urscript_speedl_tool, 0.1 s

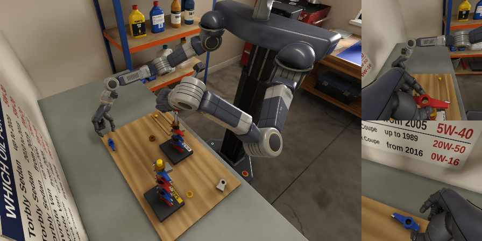R -354 733 628, 29 88 -37, -79 0 -61, 24, tips 15 19 124, 15 74 125, 6 43 74, -10 40 66, -22 40 59. L -15 481 544, 24 88 40, 86 0 -51, 11, tips 16 -28 125, 16 -63 126, 7 -45 63, -10 -43 56, -22 -41 51. Base. Camera 808, 1 72 70, 100 -1 0

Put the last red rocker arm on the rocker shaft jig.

speedl(in_tool([0.000, 0.000, 0.000, 0.00, 0.00, 0.00]), a=5) # right
rq_move(190) # right
set_thumb([0.000, 0.000, 0.000]) # right
set_index([0.000, 0.000, 0.000]) # right
set_middle([0.000, 0.000, 0.000]) # right
set_ring([0.000, 0.000, 0.000]) # right
set_little([0.000, 0.000, 0.000]) # right
speedl(in_tool([0.042, -0.031, 0.041, 0.00, 0.00, 0.00]), a=5) # left
rq_move(255) # left
set_thumb([0.000, 0.000, 0.000]) # left
set_index([0.000, 0.000, 0.000]) # left
set_middle([0.000, 0.000, 0.000]) # left
set_ring([0.000, 0.000, 0.000]) # left
set_little([0.000, 0.000, 0.000]) # left
set_base([0.000, 0.000, 0.00])
